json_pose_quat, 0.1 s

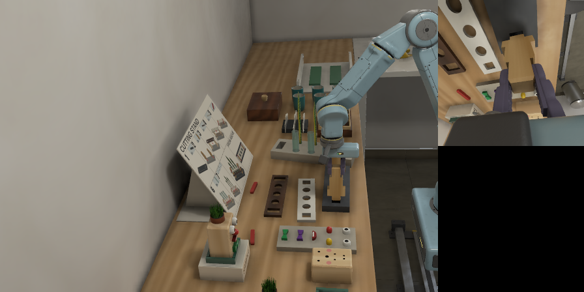R 442 38 136, 1 1 -100, -100 3 -1, 25. Camera 439 1421 959, 22 -86 -46, -98 -19 -11
{"arm": {"position": [0.442, 0.038, 0.136], "rotation": [0.005, -0.696, 0.718, 0.000], "gripper": 0.025}}

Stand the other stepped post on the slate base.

{"arm": {"position": [0.442, 0.038, 0.132], "rotation": [-0.001, -0.696, 0.718, -0.002], "gripper": 0.016}}
